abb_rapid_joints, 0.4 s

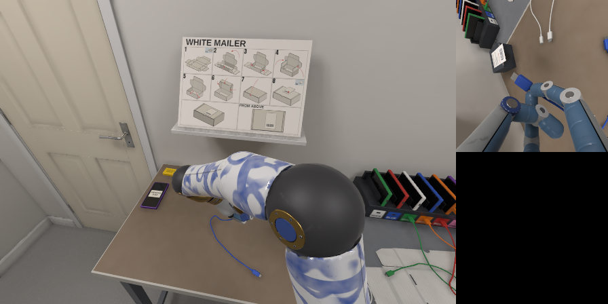R joints -37 21 12 106 133 -80 144, 435 157 201, 32 -65 -69, -13 70 -71, 11, tips 0 27 99, 6 3 144, -6 3 144. Torso joints 531. Base. Camera 26 166 720, 79 13 -60, 17 -99 0
MoveAbsJ [-37.1,21.5,12.3,106.1,133.2,-80.4,144.3], vmax, fine, tool0;
g_MoveTo 11.0;
Set_thumb [0.0,27.5,99.2];
Set_index [5.9,2.7,143.6];
Set_middle [-6.1,2.7,143.6];
Set_torso [531.0];
Set_base [0.0,0.0,0.0];

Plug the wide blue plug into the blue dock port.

g_MoveTo 9.5;
Set_index [-5.1,1.5,137.4];
Set_middle [5.1,1.6,137.4];
Set_base [-0.1,-0.2,0.0];
